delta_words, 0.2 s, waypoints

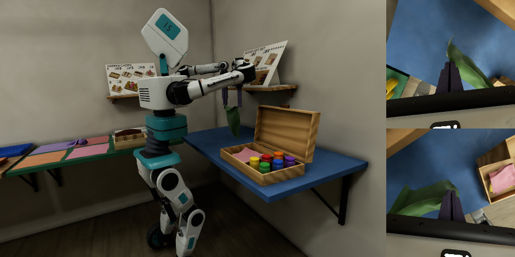R 287 174 1269, 0 100 -1, -24 -1 -97, 1. L 219 174 1432, 0 100 0, 87 0 -50, 2. Base. Camera 1234, -2 23 97, 100 8 0

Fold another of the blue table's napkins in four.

R right 0 close 1 L right 0 close 2 B500500500
